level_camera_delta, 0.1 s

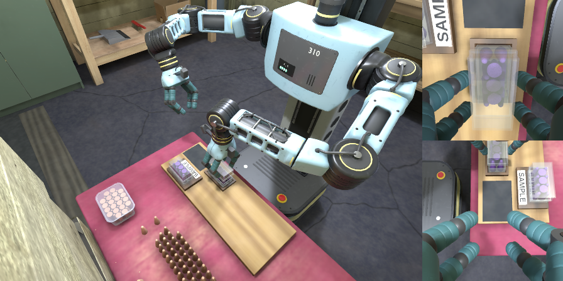R -84 516 627, 32 86 -39, -77 0 -63, 28, tips 19 -22 131, 19 22 131, -19 22 131, -19 -22 131. L 33 629 465, 0 100 0, 77 0 64, 39, tips 19 28 131, 19 -27 131, -19 -27 131, -19 28 131. Base. Camera 710, 0 73 68, 100 0 0

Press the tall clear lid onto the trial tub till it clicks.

R500500500500500500501t500499500i500501500m500500500r500500500 L501511501500500500484t500494499i500511497m500510498r500489497 B500500500
